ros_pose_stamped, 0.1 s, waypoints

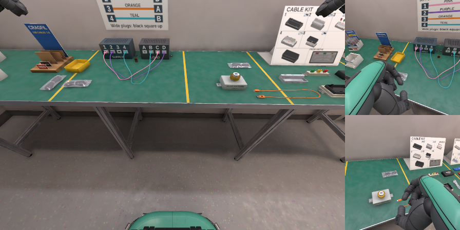R 545 -327 321, 26 33 -91, 78 -62 0, 4, tips 17 33 106, 18 61 108, 7 44 74, -10 40 66, -21 39 60. L 546 329 322, 26 -33 -91, -78 -63 1, 4, tips 17 -33 107, 18 -61 107, 6 -43 74, -10 -40 66, -22 -39 59. Base. Head 0 35. Camera 192 0 388, 65 0 -76, 0 -100 0
right_pose: {position: {x: 0.5451, y: -0.3269, z: 0.3211}, orientation: {x: -0.879, y: -0.424, z: -0.195, w: 0.096}}
right_gripper: {position: 0.0043}
right_thumb: {thumb_x: 0.0175, thumb_y: 0.0331, thumb_z: 0.1065}
right_index: {index_x: 0.0180, index_y: 0.0612, index_z: 0.1077}
right_middle: {middle_x: 0.0066, middle_y: 0.0436, middle_z: 0.0743}
right_ring: {ring_x: -0.0097, ring_y: 0.0398, ring_z: 0.0659}
right_little: {little_x: -0.0210, little_y: 0.0387, little_z: 0.0600}
left_pose: {position: {x: 0.5463, y: 0.3293, z: 0.3222}, orientation: {x: 0.880, y: -0.422, z: 0.195, w: 0.096}}
left_gripper: {position: 0.0042}
left_thumb: {thumb_x: 0.0175, thumb_y: -0.0330, thumb_z: 0.1066}
left_index: {index_x: 0.0185, index_y: -0.0613, index_z: 0.1074}
left_middle: {middle_x: 0.0058, middle_y: -0.0432, middle_z: 0.0740}
left_ring: {ring_x: -0.0103, ring_y: -0.0401, ring_z: 0.0659}
left_little: {little_x: -0.0217, little_y: -0.0392, little_z: 0.0594}
base: {forward: 0.0000, left: 0.0000, turn_left: 0.000}
head: {pan: -0.001, tilt: 0.617}

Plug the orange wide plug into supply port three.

right_pose: {position: {x: 0.5548, y: -0.3467, z: 0.2714}, orientation: {x: -0.851, y: -0.476, z: -0.192, w: 0.111}}
right_gripper: {position: 0.0108}
right_thumb: {thumb_x: 0.0175, thumb_y: 0.0281, thumb_z: 0.1064}
right_index: {index_x: 0.0180, index_y: 0.0652, index_z: 0.1077}
right_middle: {middle_x: 0.0065, middle_y: 0.0439, middle_z: 0.0735}
right_ring: {ring_x: -0.0097, ring_y: 0.0398, ring_z: 0.0657}
right_little: {little_x: -0.0212, little_y: 0.0391, little_z: 0.0596}
left_pose: {position: {x: 0.5465, y: 0.3293, z: 0.3220}, orientation: {x: 0.880, y: -0.422, z: 0.194, w: 0.096}}
left_gripper: {position: 0.0044}
left_thumb: {thumb_x: 0.0173, thumb_y: -0.0324, thumb_z: 0.1066}
left_index: {index_x: 0.0185, index_y: -0.0610, index_z: 0.1073}
left_middle: {middle_x: 0.0058, middle_y: -0.0433, middle_z: 0.0743}
left_ring: {ring_x: -0.0104, ring_y: -0.0401, ring_z: 0.0655}
left_little: {little_x: -0.0212, little_y: -0.0397, little_z: 0.0587}
base: {forward: -0.0001, left: 0.0002, turn_left: 0.000}
head: {pan: -0.007, tilt: 0.602}
